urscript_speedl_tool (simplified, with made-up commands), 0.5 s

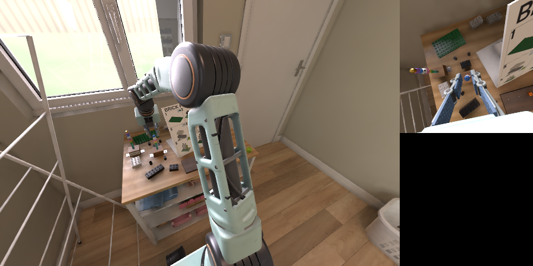R -252 438 575, -13 93 34, 93 0 36, 26. Base. Camera 596, 0 60 80, 100 0 0

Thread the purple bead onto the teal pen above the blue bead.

speedl(in_tool([-0.029, 0.000, -0.037, 0.00, 0.00, 0.00]), a=5)
rq_move(206)
set_base([0.000, 0.000, 0.000])
